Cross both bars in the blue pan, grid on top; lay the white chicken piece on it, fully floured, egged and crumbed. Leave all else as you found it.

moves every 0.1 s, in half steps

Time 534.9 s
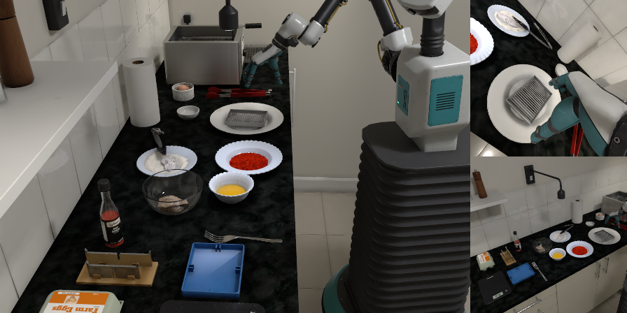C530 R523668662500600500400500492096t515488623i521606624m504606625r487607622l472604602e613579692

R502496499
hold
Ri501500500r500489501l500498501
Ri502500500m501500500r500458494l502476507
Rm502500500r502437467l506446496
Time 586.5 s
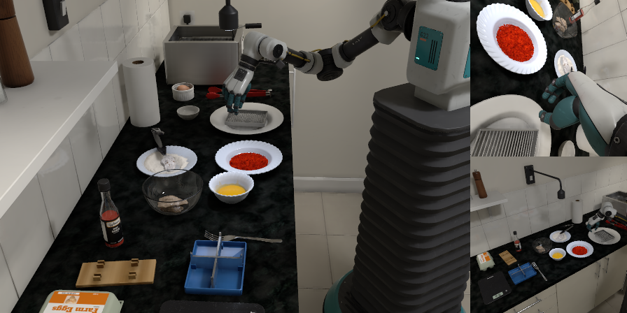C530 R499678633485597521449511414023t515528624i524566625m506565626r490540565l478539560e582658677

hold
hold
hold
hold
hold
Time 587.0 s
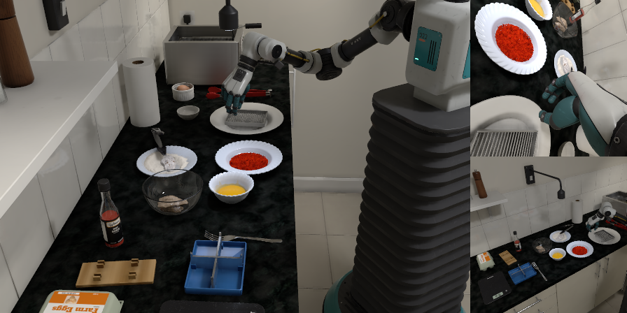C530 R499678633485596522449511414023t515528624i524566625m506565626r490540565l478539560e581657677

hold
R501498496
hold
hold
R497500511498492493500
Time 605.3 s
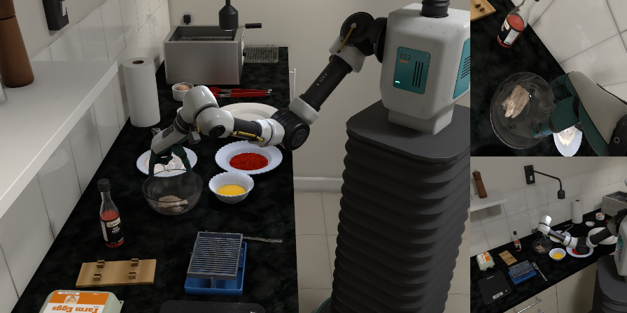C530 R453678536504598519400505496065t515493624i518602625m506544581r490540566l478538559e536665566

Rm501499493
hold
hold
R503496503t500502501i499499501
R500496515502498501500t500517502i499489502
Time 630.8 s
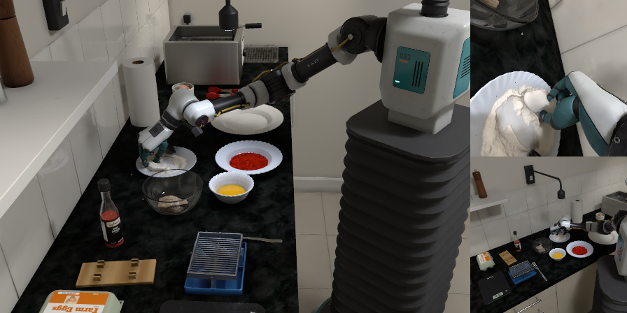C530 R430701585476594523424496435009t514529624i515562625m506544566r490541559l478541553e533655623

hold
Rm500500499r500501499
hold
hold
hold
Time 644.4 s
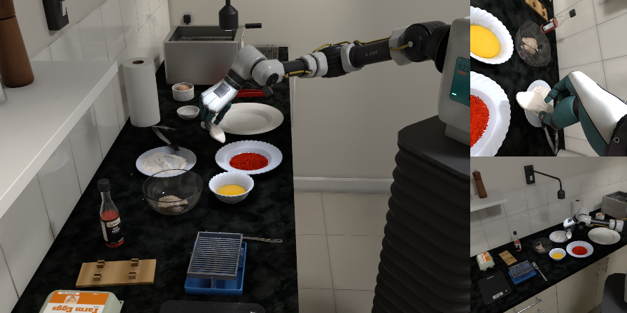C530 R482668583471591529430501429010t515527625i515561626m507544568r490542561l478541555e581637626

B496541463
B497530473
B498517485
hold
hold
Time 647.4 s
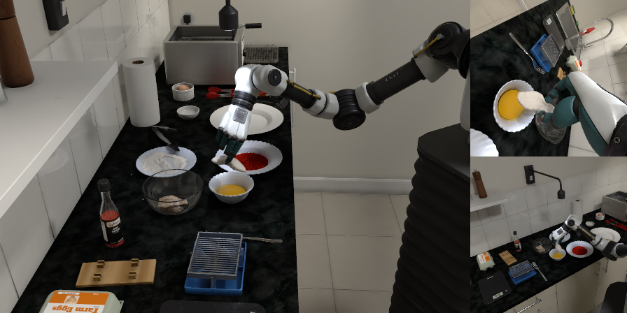C530 R493673541463593503492500400010t515527625i515561626m507544568r490542561l478541555e580658581

hold
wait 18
R507512498501500496500
R509528497501500490500
R511550497500500479500
R511558497498500472500
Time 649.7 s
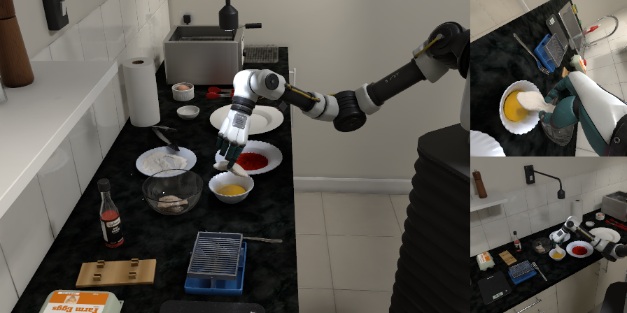C530 R494678541469595503492500400010t515527625i515561626m507544568r490542561l478541555e580659579

R506564500498500464500
R501562502498500460500
R500554500498500464500
R502548501499500475500
R502542501500500487500
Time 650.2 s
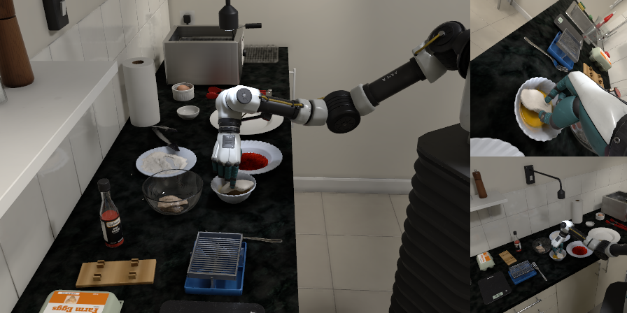C530 R495694541498600501492501400010t515527625i515561626m507544568r490542561l478541555e573654570

R499536502
R494524500501500517500
R488510498502500534500
R490504497503500539500
R492500498503500532500
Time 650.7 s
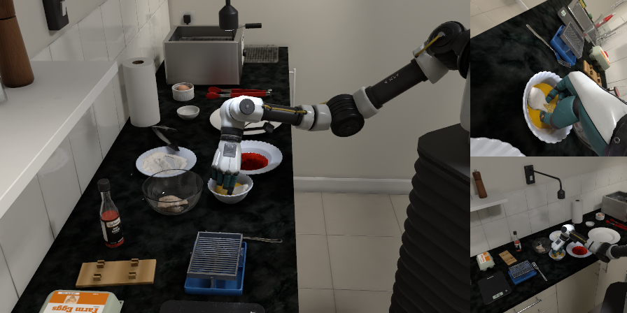C530 R492700541484599502492500400010t515527625i515561626m507544568r490542561l478541555e577659571

R496500499502500520500
Rt500507498i501493498
Rr500500499
R501498498t500508498i501492498m500500499
Rr500500498l500500499
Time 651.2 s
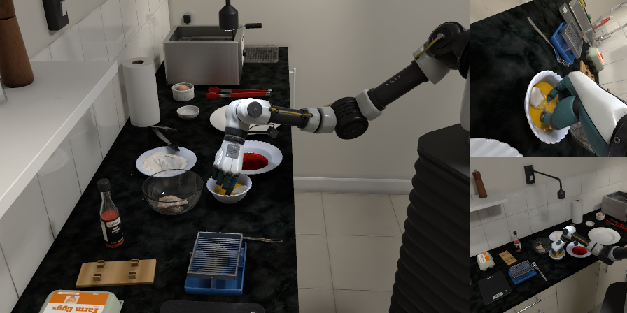C530 R491700541476597503492501400009t515528624i515560626m507544568r490542560l478541555e580661573

hold
Rm499500499
hold
hold
hold
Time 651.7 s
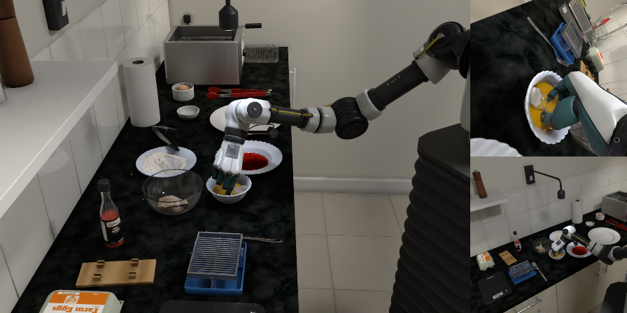C530 R491700541476597503492501400009t515528624i516560626m506544566r490542559l478541554e580661572

hold
hold
hold
hold
hold
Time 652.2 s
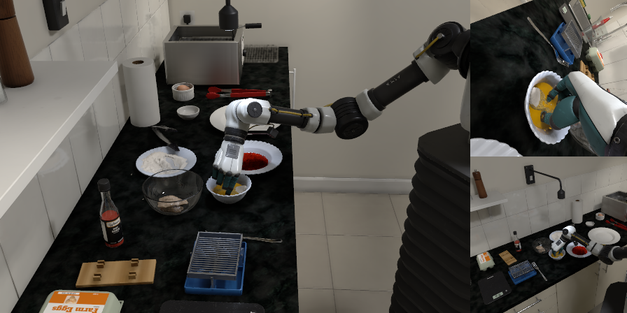C530 R491700541476597503492501400009t515528624i516560626m506544566r490542559l478541554e580661572

hold
hold
hold
hold
hold
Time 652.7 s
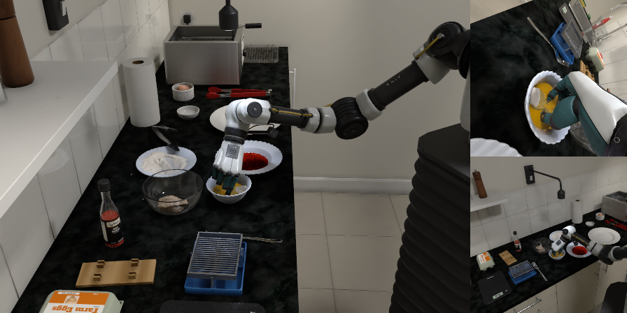C530 R491700541476597503492501400009t515528624i516560626m506544566r490542559l478541554e580661572

hold
hold
hold
hold
hold
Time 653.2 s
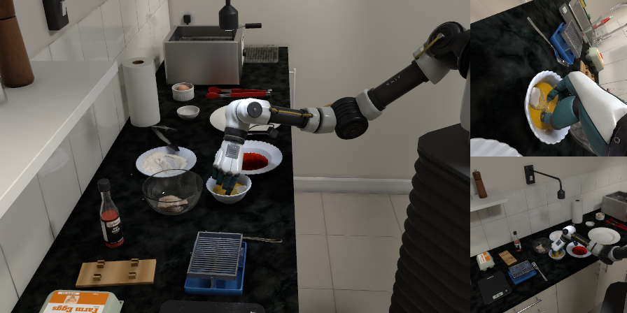C530 R491700541476597503492501400009t515528624i516560626m506544566r490542559l478541554e580661572

hold
hold
hold
hold
hold
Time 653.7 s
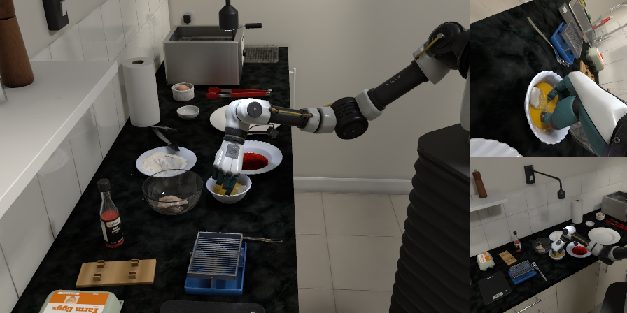C530 R491700541476597503492501400009t515528624i516560626m506544566r490542559l478541554e580661572

hold
hold
hold
hold
hold
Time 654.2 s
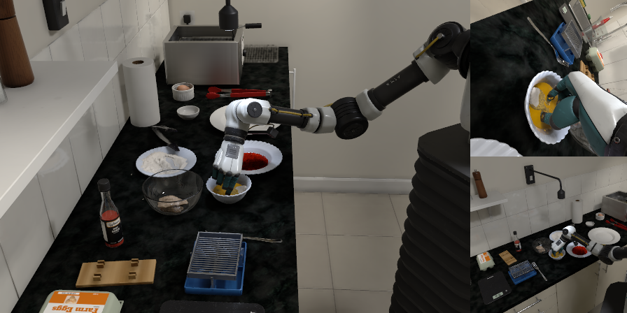C530 R491700541476597503492501400009t515528624i516560626m506544566r490542559l478541554e580661572

hold
hold
hold
hold
hold
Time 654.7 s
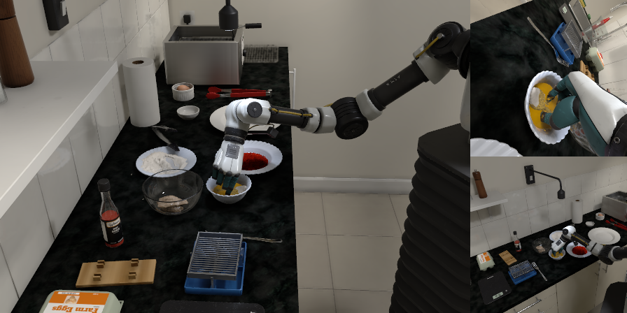C530 R491700541476597503492501400009t515528624i516560626m506544566r490542559l478541554e580661572

hold
hold
hold
hold
hold
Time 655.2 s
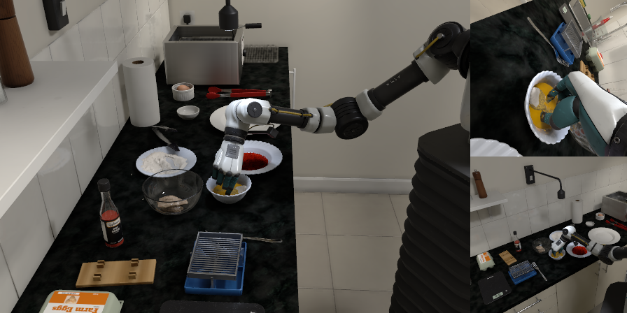C530 R491700541476597503492501400009t515528624i516560626m506544566r490542559l478541554e580661572

hold
hold
R502494501500500513500
R502490501501500525500
R501486502504500543500
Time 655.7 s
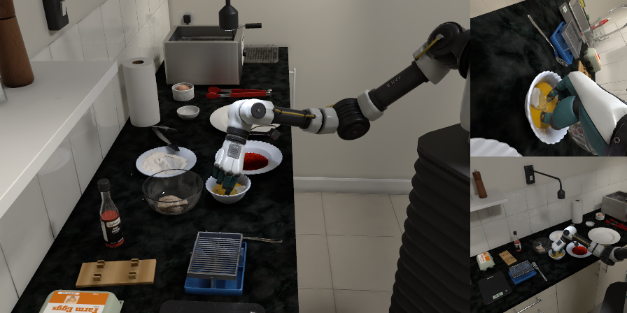C530 R491700541469595503492500400009t515528624i516560626m506544566r490542559l478541554e583663575

R499484502505500554500t500506499i501494498
R498488501503500557500t500505499l501500500
R494494500505500554500t500506499m500500501r500500501
R494506500503500539500i501494498
R496514499501500523500t501506499i501495499
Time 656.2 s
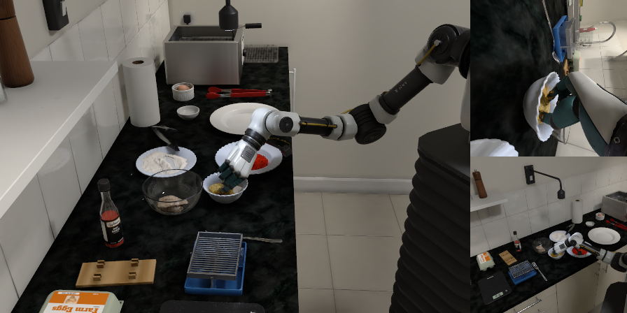C530 R488698542433574506492501400009t515527624i516559625m506544567r490542559l479541554e597671582

R498510501501500511500l500500501
hold
R502498499m500500501
Rt500506499
hold
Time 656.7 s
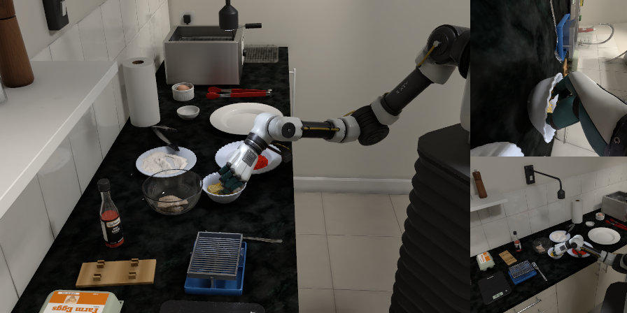C530 R488699542429570506492501400010t515527625i516560626m506544568r490542560l478541554e598672582

Rr500500501
hold
R501498498
hold
hold
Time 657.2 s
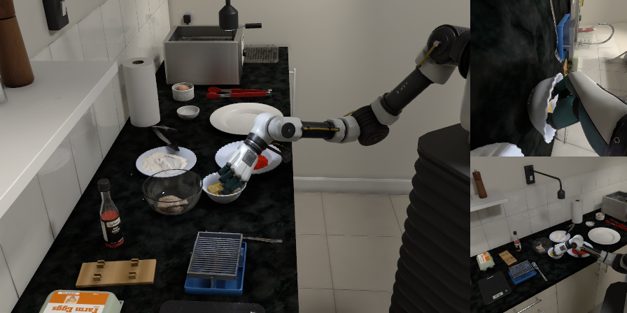C530 R488699542429571506492501400010t514527625i516560626m506544568r490542561l478541555e598672582

hold
hold
hold
hold
hold
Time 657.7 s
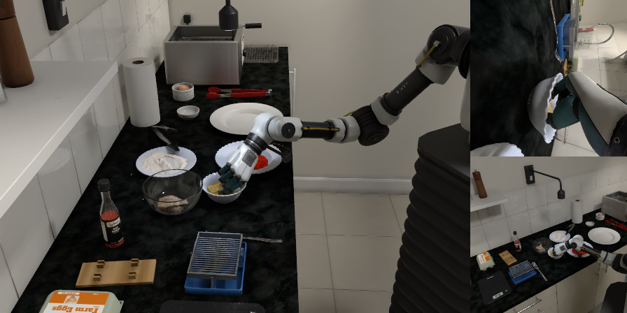C530 R488699542429571506492501400010t514527625i516560626m506544568r490542561l478541555e598672582

hold
hold
hold
hold
hold
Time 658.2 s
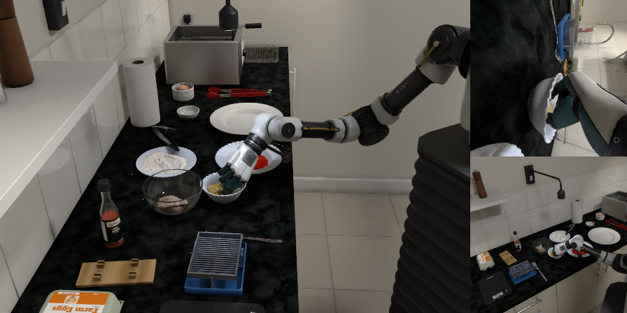C530 R488699542429571506492501400010t514527625i516560626m506544568r490542561l478541555e598672582

hold
hold
hold
hold
hold
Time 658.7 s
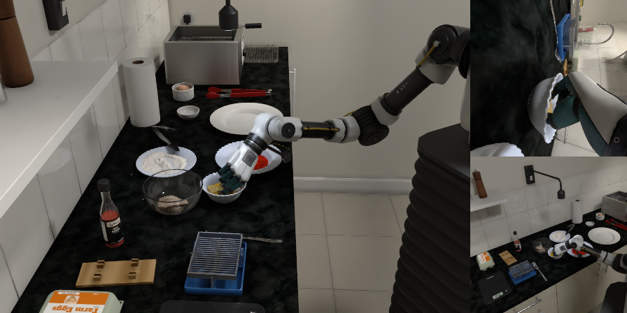C530 R488699542429571506492501400010t514527625i516560626m506544568r490542561l478541555e598672582

hold
hold
hold
hold
hold
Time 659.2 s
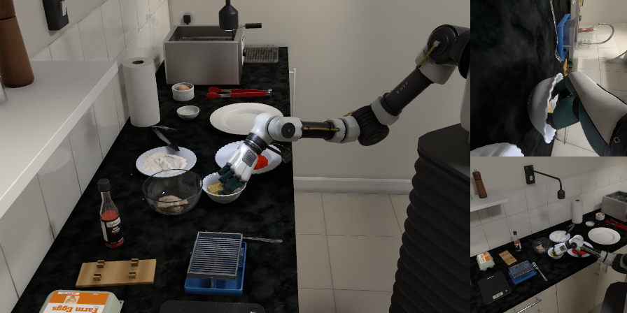C530 R488699542429571506492501400010t514527625i516560626m506544568r490542561l478541555e598672582

hold
hold
hold
hold
hold
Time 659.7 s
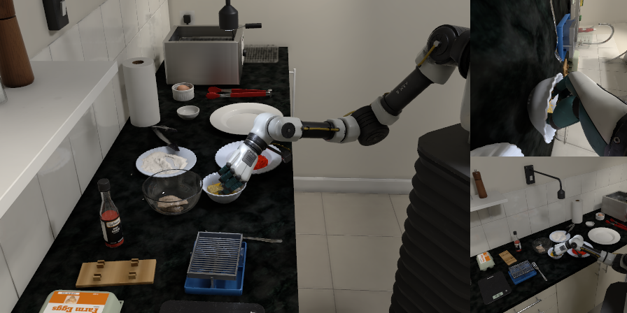C530 R488699542429571506492501400010t514527625i516560626m506544568r490542561l478541555e598672582

hold
hold
hold
hold
hold
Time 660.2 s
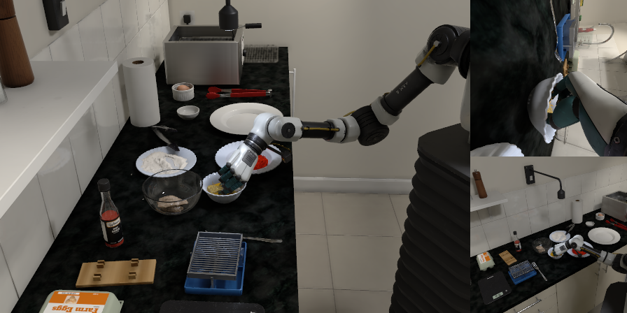C530 R488699542429571506492501400010t514527625i516560626m506544568r490542561l478541555e598672582

hold
hold
hold
hold
hold
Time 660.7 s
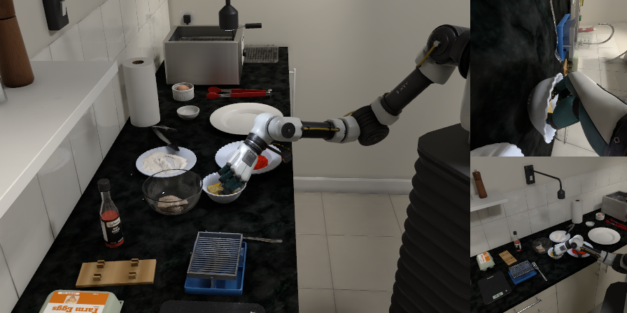C530 R488699542429571506492501400010t514527625i516560626m506544568r490542561l478541555e598672582

hold
hold
hold
hold
hold
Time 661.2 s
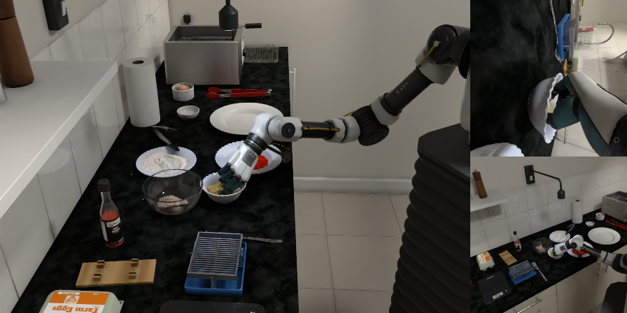C530 R488699542429571506492501400010t514527625i516560626m506544568r490542561l478541555e598672582

hold
hold
hold
hold
hold
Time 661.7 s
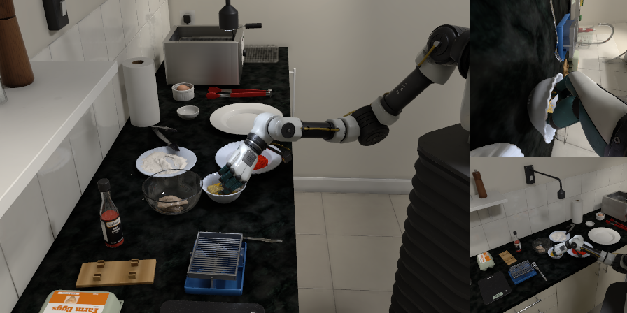C530 R488699542429571506492501400010t514527625i516560626m506544568r490542561l478541555e598672582

hold
hold
hold
hold
hold
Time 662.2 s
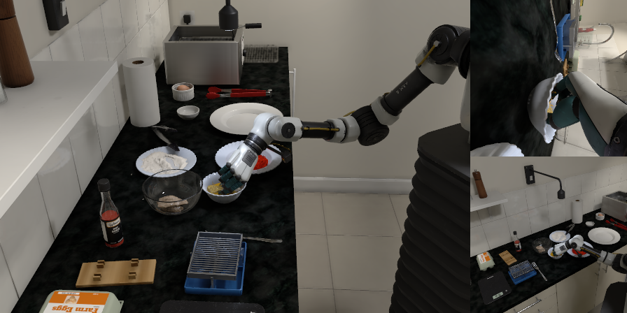C530 R488699542429571506492501400010t514527625i516560626m506544568r490542561l478541555e598672582

hold
hold
hold
hold
hold
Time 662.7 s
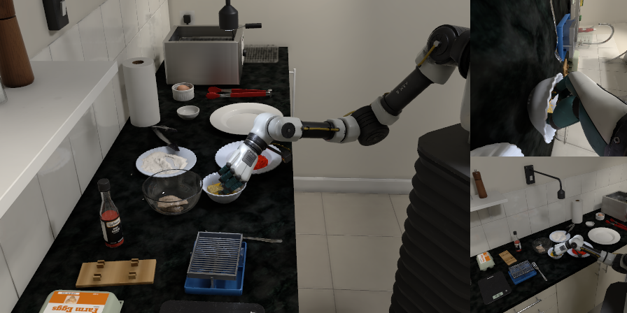C530 R488699542429571506492501400010t514527625i516560626m506544568r490542561l478541555e598672582

hold
hold
hold
hold
hold
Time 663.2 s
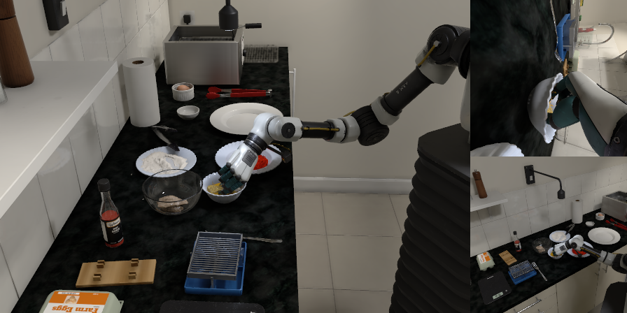C530 R488699542429571506492501400010t514527625i516560626m506544568r490542561l478541555e598672582

hold
hold
hold
hold
hold
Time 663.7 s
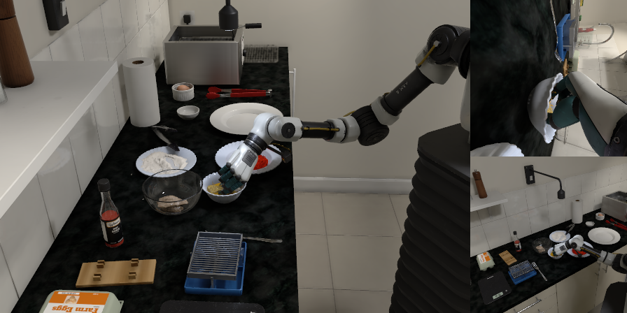C530 R488699542429571506492501400010t514527625i516560626m506544568r490542561l478541555e598672582

hold
hold
hold
hold
hold
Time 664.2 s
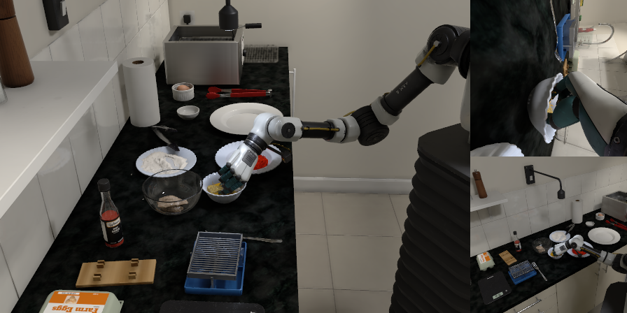C530 R488699542429571506492501400010t514527625i516560626m506544568r490542561l478541555e598672582

hold
hold
hold
hold
hold
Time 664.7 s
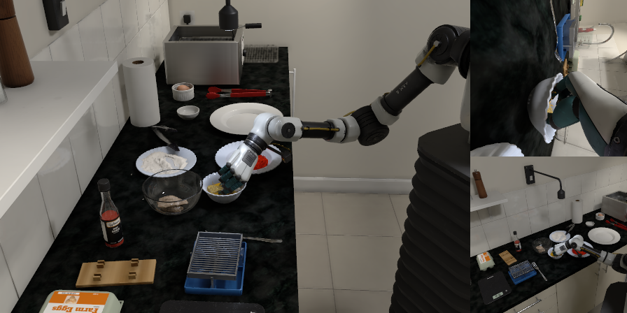C530 R488699542429571506492501400010t514527625i516560626m506544568r490542561l478541555e598672582

hold
hold
hold
hold
hold
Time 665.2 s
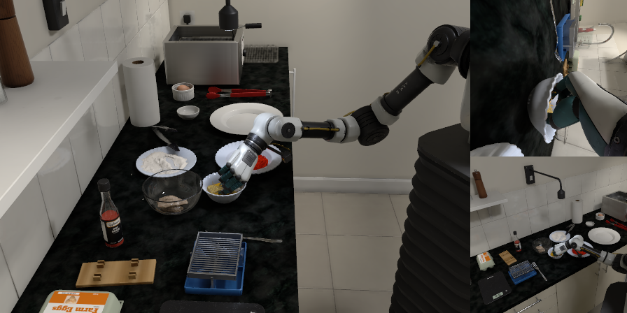C530 R488699542429571506492501400010t514527625i516560626m506544568r490542561l478541555e598672582

hold
hold
hold
hold
hold
